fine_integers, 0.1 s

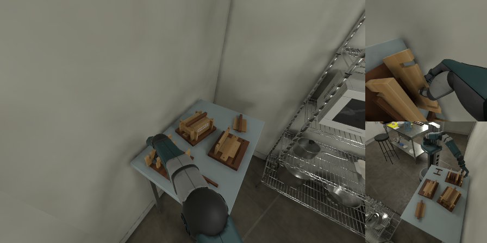R 67 787 946, 37 22 -90, -50 87 0, 7, tips 15 35 124, 21 56 126, 5 56 125. Base. Head 65 41. Camera -24 250 1609, 32 68 -66, 90 -43 0
6699,78705,94625,-6989,26129,1628,673,1525,3469,12418,2123,5638,12550,461,5646,12534,0,0,0,11301,7210

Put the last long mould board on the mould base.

6696,78737,95691,-6991,26138,1620,0,1700,5229,11818,2036,4565,12152,481,4969,12212,-9,0,6,11296,7210
